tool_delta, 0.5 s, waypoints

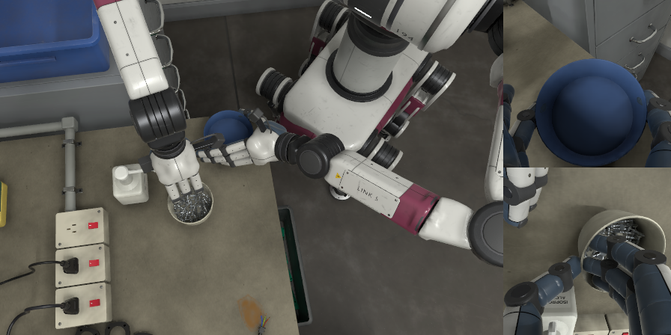R -118 818 254, 5 98 -17, 41 -17 -90, 0, tips 0 -13 144, 23 10 147, 0 2 144, -23 12 147. L -30 855 384, -76 50 42, 55 16 82, 125, tips 0 62 147, 23 -87 140, 0 -81 144, -23 -52 151. Camera 1640, 2 94 33, 100 -2 0

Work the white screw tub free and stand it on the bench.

R499497527499499500500t500527485i500483492m500490495r500481491 L500500500499500500485t500495501i500500500m500501500r500510500
